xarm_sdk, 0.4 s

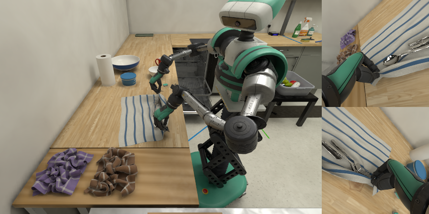R 443 -174 971, -20 -3 -98, 97 13 -20, 0, tips 15 40 124, 21 53 126, 4 48 126, -12 47 122, -28 49 109. L 406 172 965, -10 -2 -99, -98 -15 10, 0, tips 13 -38 125, 19 -50 126, 5 -51 125, -13 -47 122, -28 -49 109. Base. Camera 397 856 1557, 2 -82 -57, -100 -2 -1
right.set_servo_cartesian([442.7, -174.4, 971.2, -168.2, 0.0, 97.5])
right.set_gripper_position(0)
right.move_thumb(15.4, 40.1, 124.2)
right.move_index(21.2, 52.5, 126.1)
right.move_middle(3.9, 47.9, 126.0)
right.move_ring(-12.5, 47.2, 122.0)
right.move_little(-28.0, 48.8, 109.4)
left.set_servo_cartesian([405.8, 171.6, 964.6, 174.2, -0.1, -81.2])
left.set_gripper_position(0)
left.move_thumb(13.1, -38.0, 125.0)
left.move_index(19.4, -50.4, 125.5)
left.move_middle(4.8, -50.8, 125.2)
left.move_ring(-13.0, -47.4, 121.7)
left.move_little(-27.9, -49.1, 109.2)
base.move(0.0, 0.0, 0.0)

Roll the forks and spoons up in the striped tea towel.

right.set_servo_cartesian([470.0, -172.7, 969.7, -162.5, -0.2, 98.7])
right.move_thumb(17.7, 58.7, 115.7)
right.move_index(20.0, 39.8, 120.5)
right.move_middle(4.7, 41.2, 122.5)
right.move_ring(-12.5, 47.9, 122.0)
right.move_little(-27.9, 48.8, 109.4)
left.set_servo_cartesian([419.3, 169.2, 965.2, 171.2, -0.1, -81.2])
left.set_gripper_position(2)
left.move_thumb(17.0, -61.9, 115.5)
left.move_index(19.2, -37.1, 119.8)
left.move_middle(4.9, -45.6, 122.6)
left.move_ring(-13.0, -47.3, 121.7)
left.move_little(-27.6, -49.4, 109.1)
